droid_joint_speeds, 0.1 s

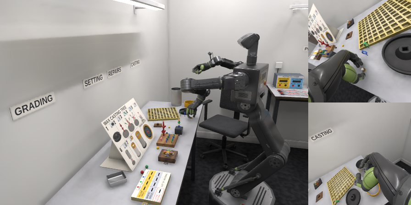R joints 78 56 -63 125 52 -61 114, 509 -98 320, 28 77 -57, 94 -35 -1, 8, tips 18 30 106, 18 64 107, 6 43 74, -10 40 66, -21 39 59. L joints 84 25 -113 117 57 -104 155, 396 147 22, 0 1 -100, -52 -85 -1, 24, tips 15 -28 125, 23 -67 125, 6 -67 125, -10 -40 66, -22 -39 60. Torso joints 452. Base. Camera -376 1607 697, 59 -74 -32, -79 -61 -3

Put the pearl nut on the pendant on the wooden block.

[0.00, 0.00, 0.00, -0.01, 0.00, 0.00, 0.00, 0.92, 0.000, 0.000, 0.000, 0.000, 0.000, 0.000, 0.000, 0.000, 0.000, 0.000, 0.000, 0.000, 0.000, 0.000, 0.000, -0.05, -0.02, -0.02, -0.05, -0.05, 0.03, 0.00, 0.75, 0.000, 0.000, 0.000, 0.000, 0.000, 0.000, 0.000, 0.000, 0.000, 0.000, 0.000, 0.000, 0.000, 0.000, 0.000, -0.001, 0.000, 0.000, 0.00]
